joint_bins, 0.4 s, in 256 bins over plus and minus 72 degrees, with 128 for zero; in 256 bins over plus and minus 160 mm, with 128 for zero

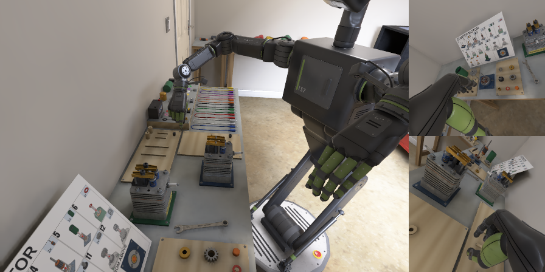R joints 88 71 -105 93 119 -45 -51, 475 -318 108, 0 3 -100, 53 85 3, 13, tips 15 27 124, 15 66 125, 6 43 74, -10 40 66, -22 39 59. L joints 54 71 -15 123 76 -102 37, 405 343 339, 0 0 -100, -100 0 0, 96, tips 15 12 123, 21 -106 124, 4 -106 125, -13 -107 122, -28 -104 102. Torso joints 445. Base. Camera 780 530 652, -36 -74 -56, -90 43 2

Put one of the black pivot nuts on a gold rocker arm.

110 108 144 72 149 81 54 34 128 128 128 128 128 128 128 128 128 128 128 128 128 128 128 128 128 128 128 128 128 128 255 128 128 128 128 128 128 128 128 128 128 128 128 128 128 128 129 128 128 128
